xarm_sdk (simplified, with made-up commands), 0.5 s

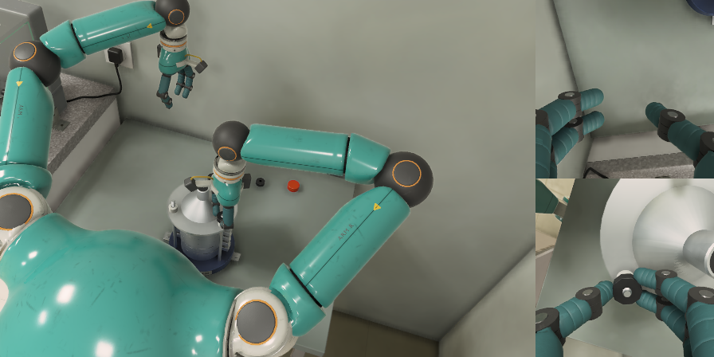R 319 -58 202, 2 4 -100, 83 55 4, 16, tips 0 -17 145, 12 16 146, -12 17 146. L 561 186 264, 0 0 -100, -100 9 0, 37, tips 0 28 146, 12 -27 146, -12 -26 146. Base. Camera -238 -270 999, 65 15 -74, 35 -93 12
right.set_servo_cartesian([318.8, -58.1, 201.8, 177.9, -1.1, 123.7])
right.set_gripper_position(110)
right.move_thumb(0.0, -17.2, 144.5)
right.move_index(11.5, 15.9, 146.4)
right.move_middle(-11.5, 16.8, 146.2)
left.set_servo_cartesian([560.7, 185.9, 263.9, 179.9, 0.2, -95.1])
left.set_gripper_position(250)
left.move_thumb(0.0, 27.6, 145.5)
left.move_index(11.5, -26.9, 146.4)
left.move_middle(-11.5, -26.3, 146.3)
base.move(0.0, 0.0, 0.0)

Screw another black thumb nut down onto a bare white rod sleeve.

right.set_servo_cartesian([318.6, -55.9, 202.3, 180.5, -2.4, 57.7])
right.set_gripper_position(11)
right.move_thumb(0.0, -6.1, 139.8)
right.move_index(11.5, 6.3, 142.6)
right.move_middle(-11.5, 8.9, 143.3)
left.set_servo_cartesian([560.4, 186.1, 264.1, 179.9, 0.2, -95.1])
left.set_gripper_position(251)
left.move_thumb(0.0, 27.1, 145.6)
left.move_index(11.5, -26.9, 146.1)
left.move_middle(-11.5, -26.7, 146.2)
